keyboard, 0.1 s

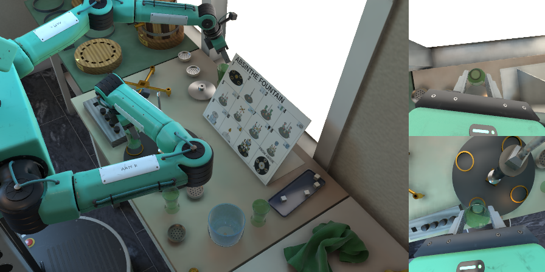R -230 1048 925, 18 98 9, 46 0 -89, 54. L 94 1033 1303, 37 92 10, 27 0 -96, 40. Base. Camera 1174, 1 76 65, 100 -1 0

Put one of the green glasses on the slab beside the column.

R> a1 f3 x4 L> f5
